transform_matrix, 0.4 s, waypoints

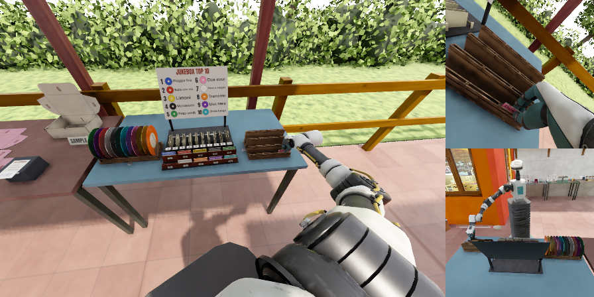R 410 -701 55, 6 -4 -100, 90 -42 8, 0, tips 15 40 124, 24 52 126, 7 53 125, -10 40 59, -21 39 53. Base. Head -32 43. Camera 76 -50 680, 60 -38 -70, -52 -85 1
matrix: 0.424 0.903 0.064 0.410 0.905 -0.423 -0.040 -0.701 -0.009 0.075 -0.997 0.055; gripper: 0.000; thumb: 0.015 0.040 0.124; index: 0.024 0.052 0.126; middle: 0.007 0.053 0.125; ring: -0.010 0.040 0.059; little: -0.021 0.039 0.053
base: 0.000 0.000 0.000
head: -0.550 0.751

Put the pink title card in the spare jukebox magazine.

matrix: 0.424 0.903 0.064 0.410 0.906 -0.422 -0.039 -0.701 -0.009 0.075 -0.997 0.079; thumb: 0.016 0.052 0.120; index: 0.022 0.045 0.124; middle: 0.006 0.048 0.122; ring: -0.011 0.041 0.056; little: -0.021 0.040 0.052
